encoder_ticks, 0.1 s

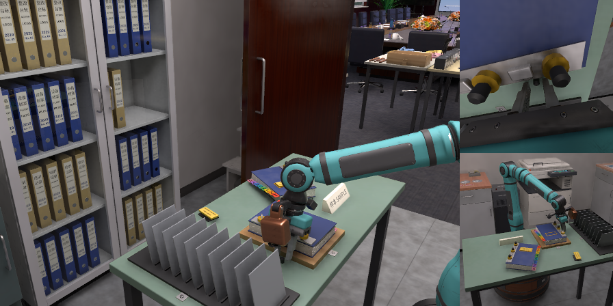R joints -41 -15 123 14 66 -68, 373 330 27, -6 23 -97, -97 -24 0, 26. Base. Camera -248 1011 695, 72 -58 -38, -62 -78 0
1586,1879,3451,2202,2796,1271,26,0,0,2048

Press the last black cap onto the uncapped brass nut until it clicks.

1583,1883,3460,2203,2782,1270,26,0,0,2048
